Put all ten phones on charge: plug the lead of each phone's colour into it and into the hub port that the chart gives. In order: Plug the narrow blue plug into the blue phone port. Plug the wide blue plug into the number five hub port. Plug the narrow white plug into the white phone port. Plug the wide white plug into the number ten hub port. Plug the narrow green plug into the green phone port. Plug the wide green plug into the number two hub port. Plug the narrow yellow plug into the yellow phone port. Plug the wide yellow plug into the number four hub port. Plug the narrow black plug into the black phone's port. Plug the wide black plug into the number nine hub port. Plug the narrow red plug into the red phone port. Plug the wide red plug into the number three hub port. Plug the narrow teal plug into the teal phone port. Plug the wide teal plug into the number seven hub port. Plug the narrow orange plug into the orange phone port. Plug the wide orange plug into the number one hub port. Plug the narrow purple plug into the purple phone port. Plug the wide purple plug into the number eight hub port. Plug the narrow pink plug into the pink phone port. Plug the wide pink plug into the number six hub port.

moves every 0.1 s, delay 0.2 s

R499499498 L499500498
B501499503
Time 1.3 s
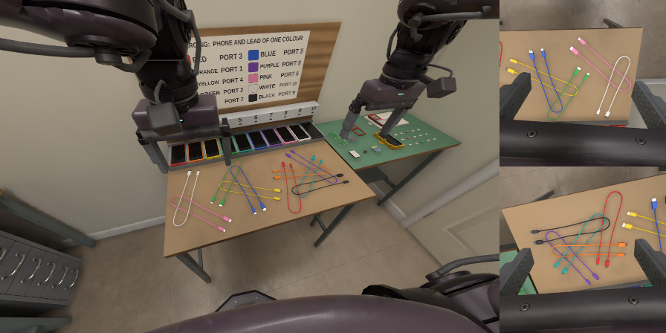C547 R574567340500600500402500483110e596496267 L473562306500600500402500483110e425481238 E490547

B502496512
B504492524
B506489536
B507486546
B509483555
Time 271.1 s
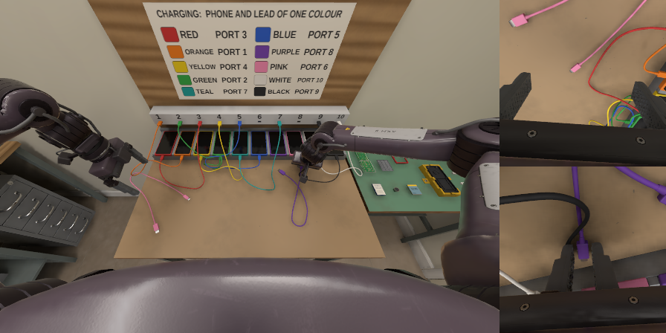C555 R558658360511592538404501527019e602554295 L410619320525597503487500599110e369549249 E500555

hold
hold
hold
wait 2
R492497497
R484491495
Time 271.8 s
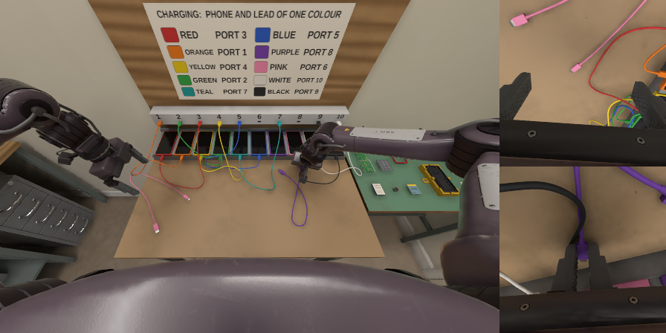C555 R558658360511592538404501527011e602555295 L410619321525597503487500599110e369549249 E500555

R479487493e490493508
R476486490
R477483487
R480479484
R485474481
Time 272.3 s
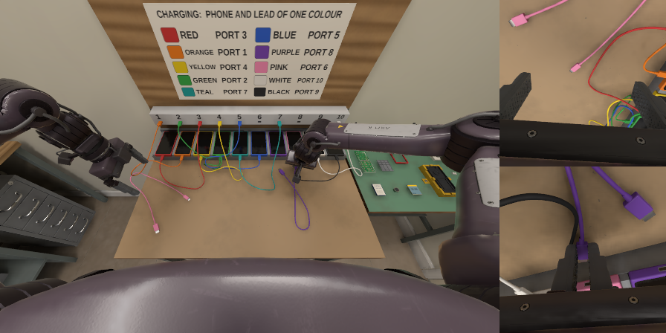C555 R550654357510592538404500527011e599553297 L410619320525597503487500599110e369549248 E500555

R491470479501498499500
R499466479503494499500e511484492
R506462481506489499500e522480481
R513457483510482499500
R516452485514477499500
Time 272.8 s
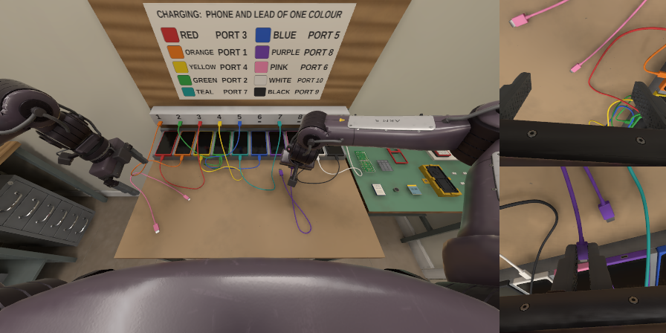C555 R543639347509591541403500523011e601546296 L410619320525597503487500599110e369549248 E500555

R511447485513479500500
R505443485511485500500
R500440486508490501500e515488467
R496439486505494501500
R495438485504495501500
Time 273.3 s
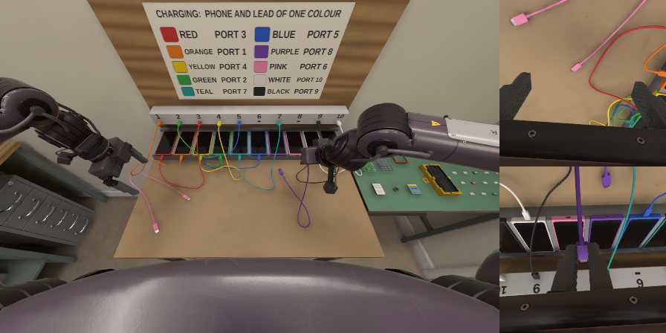C555 R547611339492580560401500488011e621541271 L409618321525597503487500599110e369549249 E500555

R496438485505496501500
R497438484505496501500
R496438484504496501500
R495438484504496501500
R494437485505495502500e498480485
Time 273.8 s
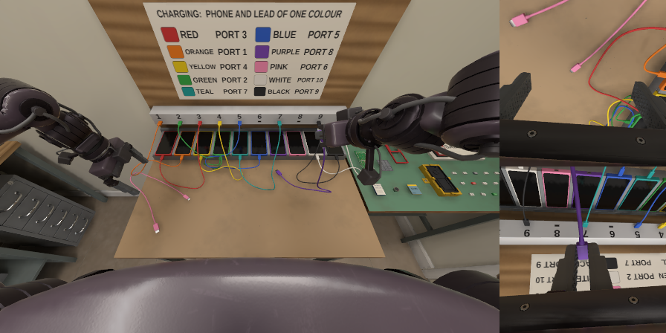C555 R546577330484573567403500477011e625534259 L410619321525597503488500599110e369549249 E500555

R491437486507493503500e499483482
R488436487509491504500e500490487 Le500497502
R485438489511488505500e501497491
R484440492513487506500e502501492
R489447495510490505500
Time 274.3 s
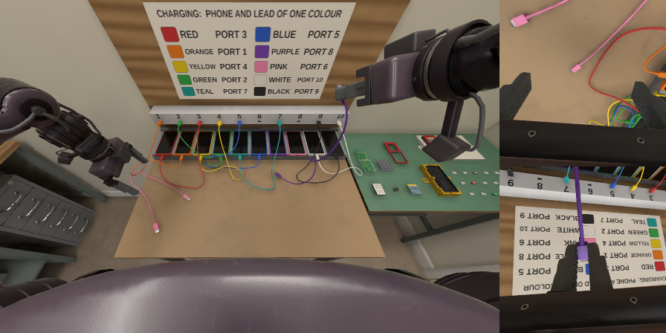C555 R541542323473563573406500465011e625526252 L410619321525597503487500599110e369548249 E500555

R494453496506494503500
R497461497
R499467499
R500470499
R501475499e492484501
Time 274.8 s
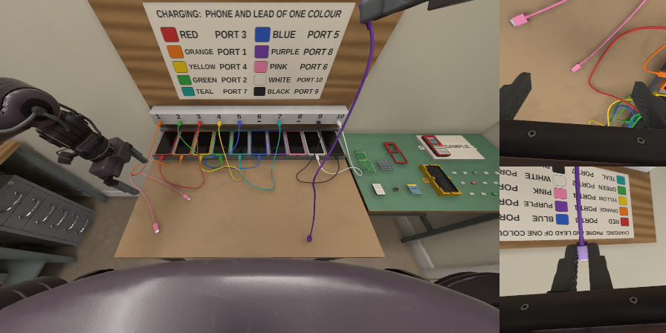C555 R536514320458550576413500451011e623522251 L410618321525597503487500599110e369548249 E500555

R501486498
R501495498
hold
hold
R501500499
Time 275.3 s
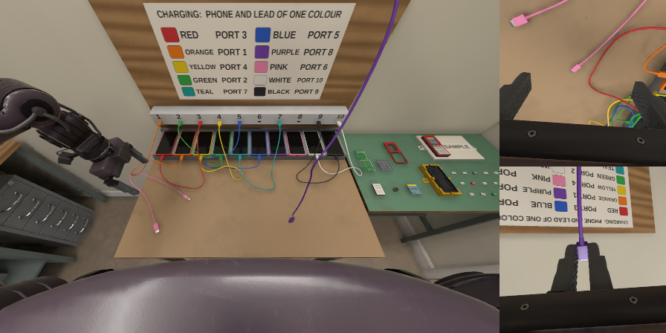C555 R536504320458550576413500452011e620516252 L410619321525597503487500599110e369548249 E500555

hold
hold
hold
hold
hold
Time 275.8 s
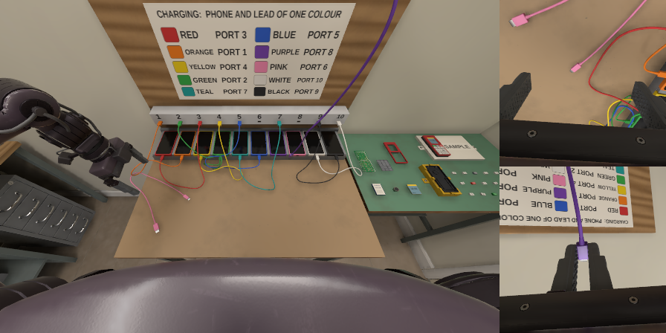C555 R536504320458550576413500452011e620516252 L410619321525597503487500599110e369548249 E500555

hold
hold
hold
hold
hold
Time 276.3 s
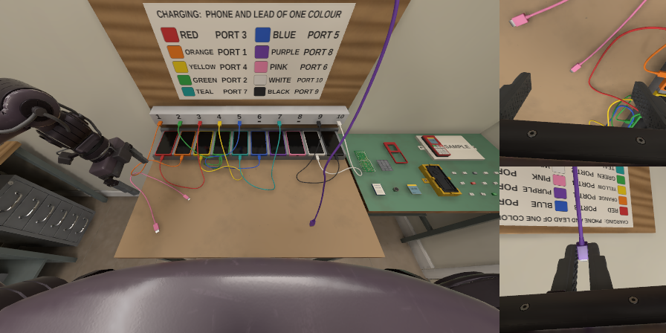C555 R536504320458550576413500452011e620516252 L410619321525597503487500599110e369548249 E500555

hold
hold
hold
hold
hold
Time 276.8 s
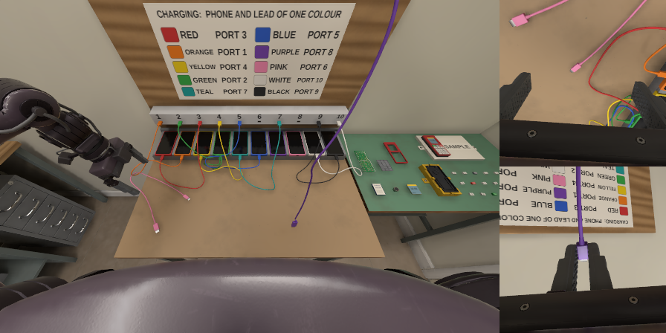C555 R536504320458550576413500452011e620516252 L410619321525597503487500599110e369548249 E500555

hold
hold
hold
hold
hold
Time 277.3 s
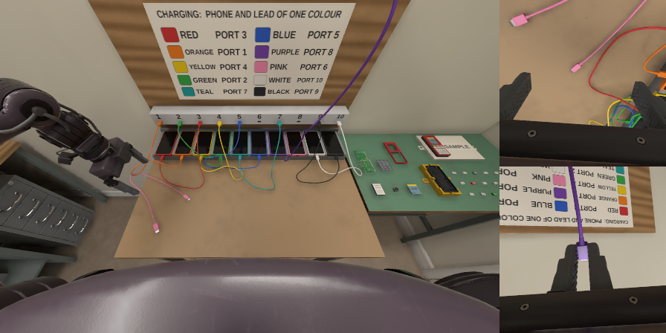C555 R536504320458550576413500452011e620516252 L410619321525597503487500599110e369548249 E500555

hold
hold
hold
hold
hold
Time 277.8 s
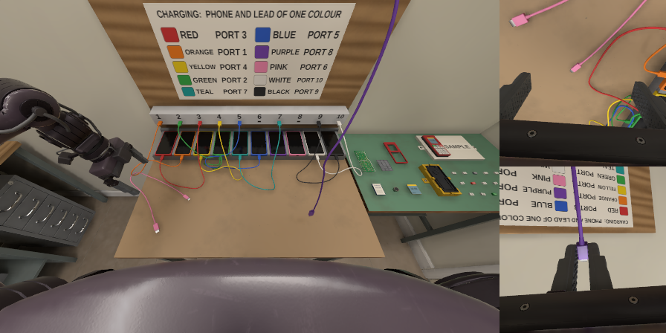C555 R536504320458550576413500452011e620516252 L410619321525597503487500599110e369548249 E500555

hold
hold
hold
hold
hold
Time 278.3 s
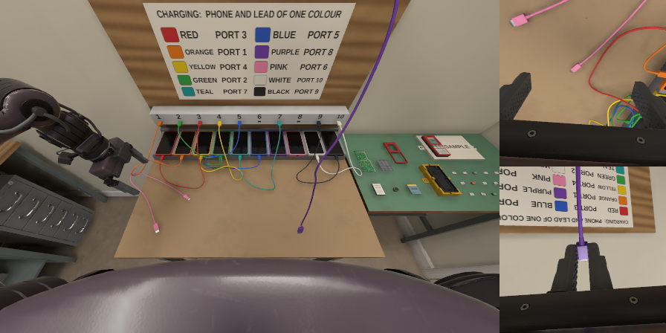C555 R536504320458550576413500452011e620516252 L410619321525597503487500599110e369548249 E500555

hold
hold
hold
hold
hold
